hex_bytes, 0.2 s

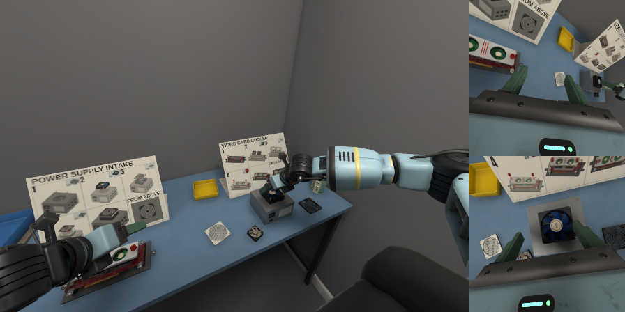R 164 444 525, -24 83 51, 91 0 42, 98. L -276 368 255, 6 63 77, 85 -44 29, 73. Base. Camera 602, 0 48 88, 100 0 0

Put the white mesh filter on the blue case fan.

7FB5DD80883F7E67901B1800800800800800800559800800800
